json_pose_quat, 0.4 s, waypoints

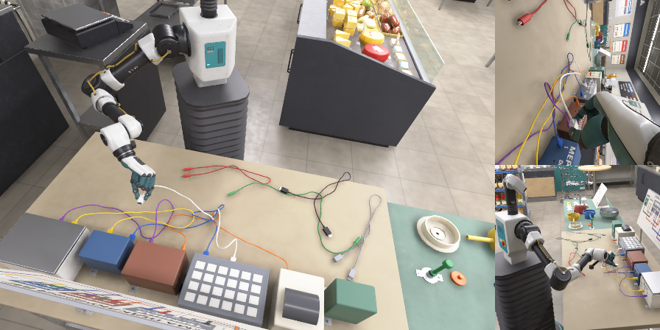R 501 -399 119, 64 -31 -71, 44 90 0, 4, tips 15 33 124, 15 60 126, 7 45 63, -10 43 56, -22 41 51. Base. Camera 1102 -296 910, -59 28 -75, 36 93 7
{"arm": {"position": [0.501, -0.399, 0.119], "rotation": [0.374, 0.208, 0.900, -0.087], "gripper": 0.004, "thumb": [0.015, 0.033, 0.124], "index": [0.015, 0.060, 0.126], "middle": [0.007, 0.045, 0.063], "ring": [-0.010, 0.043, 0.056], "little": [-0.022, 0.041, 0.051]}, "base": [0.000, 0.000, 0.000]}

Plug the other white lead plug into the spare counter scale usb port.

{"arm": {"position": [0.500, -0.399, 0.120], "rotation": [0.373, 0.208, 0.900, -0.088], "gripper": 0.000, "thumb": [0.016, 0.047, 0.120], "index": [0.018, 0.046, 0.121], "middle": [0.007, 0.045, 0.064], "little": [-0.021, 0.041, 0.051]}, "base": [-0.022, -0.025, -0.028]}
